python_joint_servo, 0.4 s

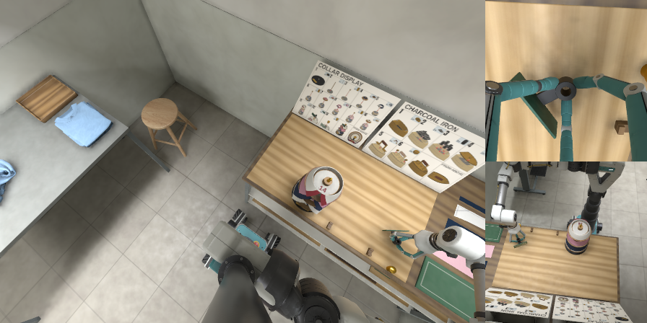R joints 108 82 -121 85 -87 74 29, 461 -543 40, 0 0 -100, -89 45 0, 21, tips 0 -17 198, 14 9 199, -15 9 199. Torso joints 338. Base. Camera 62 20 1038, 29 22 -93, 58 -82 -1
arm.servo_j([1.878, 1.430, -2.110, 1.475, -1.517, 1.289, 0.501])
arm.gripper.move(0.021)
arm.move_thumb(0.000, -0.017, 0.198)
arm.move_index(0.014, 0.009, 0.199)
arm.move_middle(-0.015, 0.009, 0.199)
torso.move(0.338)
base.move(0.000, 0.000, 0.000)

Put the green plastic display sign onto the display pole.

arm.servo_j([1.973, 1.449, -2.003, 1.630, -1.541, 1.484, 0.336])
arm.gripper.move(0.007)
arm.move_thumb(0.000, -0.003, 0.193)
arm.move_index(-0.004, -0.002, 0.191)
arm.move_middle(0.005, -0.003, 0.191)
